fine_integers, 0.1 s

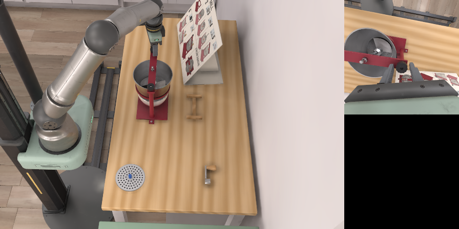R 394 385 222, 0 0 -100, -25 97 0, 42. Base. Camera 464 -736 1350, 1 57 -82, 100 2 3
39352,38450,22234,3910,-31138,-14,4208,0,0,0

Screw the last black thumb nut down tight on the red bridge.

39355,38451,22232,3898,-31140,-10,1631,0,-3,-1
